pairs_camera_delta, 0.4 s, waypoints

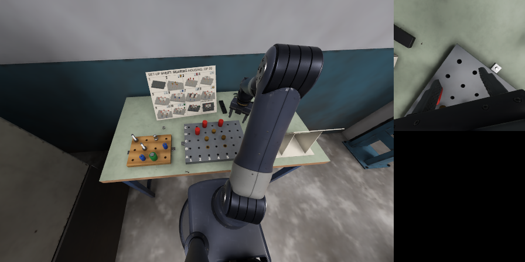R 237 -77 779, 0 58 82, 86 42 -30, 74. Base. Head -5 55. Camera 695, 0 -57 -82

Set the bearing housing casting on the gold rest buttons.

position x=+141 y=-27 z=+28 rotation rx=+0.1 ry=+12.6 rz=+17.8 | base forward=+0 left=+0 turn_left=+0.0
